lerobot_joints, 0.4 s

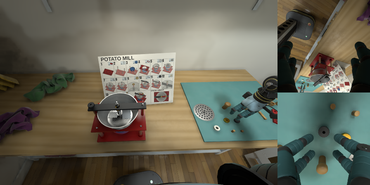R joints 94 102 -108 92 -91 77 72, 325 -589 900, -1 1 -100, -13 99 1, 37, tips 19 -26 131, 19 27 131, -19 26 131, -19 -26 131. L joints 92 116 -58 112 -62 115 28, 248 471 1162, 8 -22 -97, 93 36 0, 112, tips 19 66 131, 19 -66 131, -19 -66 131, -19 66 131. Torso joints 714. Base. Camera 128 -14 1411, 64 -11 -76, -16 -99 0
{"right_j1.pos": 94.4, "right_j2.pos": 102.2, "right_j3.pos": -107.5, "right_j4.pos": 91.7, "right_j5.pos": -91.1, "right_j6.pos": 77.1, "right_j7.pos": 72.2, "right_grip.pos": 33, "right_thumb_x.pos": 18.8, "right_thumb_y.pos": -26.5, "right_thumb_z.pos": 131.1, "right_index_x.pos": 18.6, "right_index_y.pos": 26.7, "right_index_z.pos": 131.3, "right_middle_x.pos": -18.6, "right_middle_y.pos": 26.4, "right_middle_z.pos": 130.9, "right_ring_x.pos": -18.6, "right_ring_y.pos": -26.2, "right_ring_z.pos": 131.1, "left_j1.pos": 92.1, "left_j2.pos": 116.0, "left_j3.pos": -58.3, "left_j4.pos": 112.4, "left_j5.pos": -62.5, "left_j6.pos": 115.4, "left_j7.pos": 28.0, "left_grip.pos": 100, "left_thumb_x.pos": 18.6, "left_thumb_y.pos": 66.1, "left_thumb_z.pos": 131.1, "left_index_x.pos": 18.6, "left_index_y.pos": -66.1, "left_index_z.pos": 131.0, "left_middle_x.pos": -18.6, "left_middle_y.pos": -66.1, "left_middle_z.pos": 131.0, "left_ring_x.pos": -18.6, "left_ring_y.pos": 66.1, "left_ring_z.pos": 131.0, "t1.pos": 713.7, "forward.pos": 0.0, "left.pos": 0.0, "turn_left.pos": 0.0}

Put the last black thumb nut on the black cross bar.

{"right_j1.pos": 94.3, "right_j2.pos": 102.2, "right_j3.pos": -107.9, "right_j4.pos": 92.0, "right_j5.pos": -91.7, "right_j6.pos": 76.4, "right_j7.pos": 72.6, "right_grip.pos": 33, "right_thumb_x.pos": 18.8, "right_thumb_y.pos": -26.4, "right_thumb_z.pos": 131.1, "right_index_x.pos": 18.6, "right_index_y.pos": 27.2, "right_index_z.pos": 131.2, "right_middle_x.pos": -18.6, "right_middle_y.pos": 26.0, "right_middle_z.pos": 131.1, "right_ring_x.pos": -18.6, "right_ring_y.pos": -25.9, "right_ring_z.pos": 131.4, "left_j1.pos": 92.1, "left_j2.pos": 116.1, "left_j3.pos": -58.3, "left_j4.pos": 112.5, "left_j5.pos": -62.5, "left_j6.pos": 115.5, "left_j7.pos": 28.0, "left_grip.pos": 100, "left_thumb_x.pos": 18.6, "left_thumb_y.pos": 66.1, "left_thumb_z.pos": 131.0, "left_index_x.pos": 18.6, "left_index_y.pos": -66.1, "left_index_z.pos": 131.0, "left_middle_x.pos": -18.6, "left_middle_y.pos": -66.1, "left_middle_z.pos": 131.0, "left_ring_x.pos": -18.6, "left_ring_y.pos": 66.1, "left_ring_z.pos": 131.0, "t1.pos": 713.7, "forward.pos": 0.0, "left.pos": 0.2, "turn_left.pos": 0.0}
